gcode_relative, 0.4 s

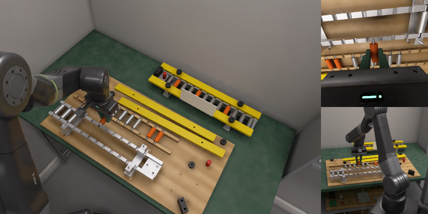R 459 -239 103, 0 0 -100, 74 67 0, 18. Base. Camera -32 -258 905, 51 -21 -84, -28 -96 6

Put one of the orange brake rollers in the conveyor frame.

G91 G1 X23.1 Y75.3 Z-0.9 A0.0 B0.0 C0.0 S0.1
